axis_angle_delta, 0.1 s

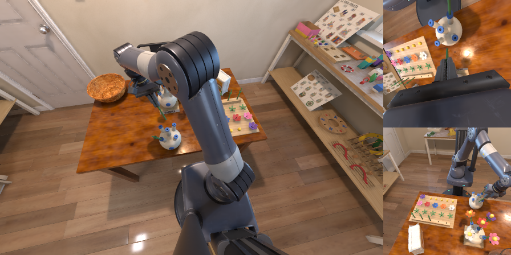R 438 261 266, -20 -24 -95, -7 97 -23, 5. Base. Head -8 60. Camera 7 146 745, 50 -7 -86, -13 -99 0

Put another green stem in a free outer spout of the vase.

position: -1.7 3.3 0.6; rotation: -0.46 0.89 0.00 1.9; gripper: 0.0
